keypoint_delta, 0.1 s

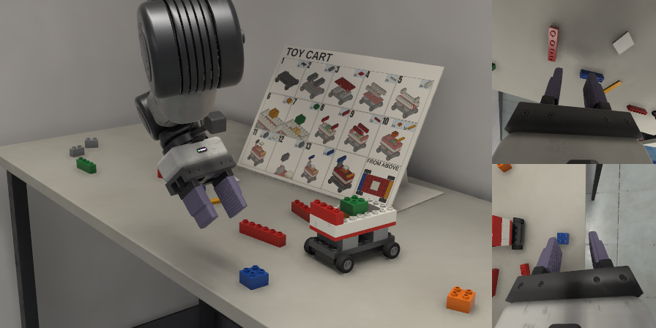R -35 366 969, 48 75 -46, -70 0 -72, 48. L -136 392 1472, 0 100 0, 85 0 -52, 38. Base. Camera 488, 0 29 96, 100 0 0

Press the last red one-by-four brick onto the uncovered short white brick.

L477529533499500498502500502 B500500500
